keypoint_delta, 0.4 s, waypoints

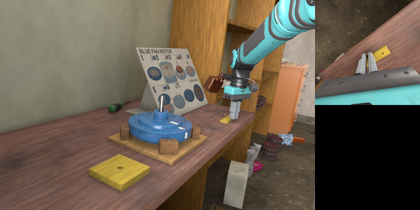R 329 276 948, 0 100 0, -84 0 -54, 7. Camera 297, 2 26 97, 100 -7 0

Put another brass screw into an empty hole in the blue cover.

R498487498493501499506501505
